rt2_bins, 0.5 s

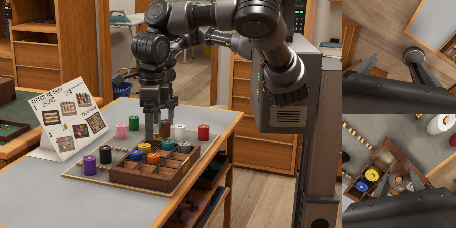R 474 -305 163, 1 0 -100, -77 -63 0, 53. L 449 473 445, 0 0 -100, 0 -100 0, 110. Base. Camera 328 1629 894, 6 -94 -34, -100 -6 0

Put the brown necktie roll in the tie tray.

0 87 207 127 128 128 128 153 128 128 128 128 128 128 0 128 128 128
